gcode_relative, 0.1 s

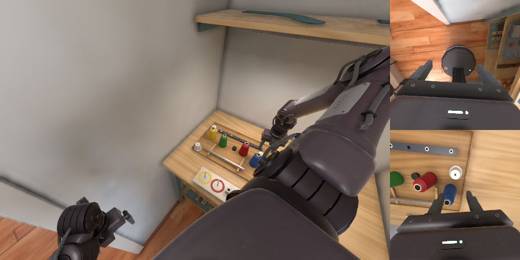R 190 -670 960, 5 2 -100, -92 -39 -5, 55. L 366 84 982, 0 0 -100, 0 -100 0, 110. Base. Head -43 45. Camera 112 -60 1585, 51 -48 -71, -68 -73 0

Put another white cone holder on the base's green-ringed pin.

T1 G91 G1 X4.4 Y-9.0 Z-0.1 A-0.1 B0.7 C-2.9 S55.1
T2 G91 G1 X0.3 Y-0.2 Z-0.1
